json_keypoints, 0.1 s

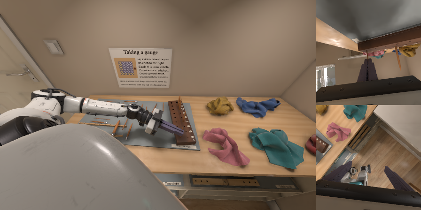R 274 -280 331, 15 3 -99, -29 -95 -8, 128. L 434 180 94, 44 -83 -34, 88 47 0, 3. Base. Head 42 41. Camera 132 57 545, 56 51 -66, 67 -74 0
{"right": {"points": [256.4, -284.1, 449.7, 295.6, -209.4, 336.7, 252.2, -350.4, 325.3]}, "left": {"points": [381.2, 279.6, 135.3, 444.3, 185.4, 94.4, 424.1, 174.6, 94.4]}, "base": [0.0, 0.0, 0.000], "head": [0.740, 0.719]}

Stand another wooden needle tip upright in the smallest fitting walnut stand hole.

{"right": {"points": [256.3, -284.1, 449.7, 295.6, -209.4, 336.7, 252.1, -350.5, 325.4]}, "left": {"points": [381.1, 279.4, 130.7, 449.1, 187.9, 89.5, 419.2, 172.0, 89.5]}, "head": [0.738, 0.720]}
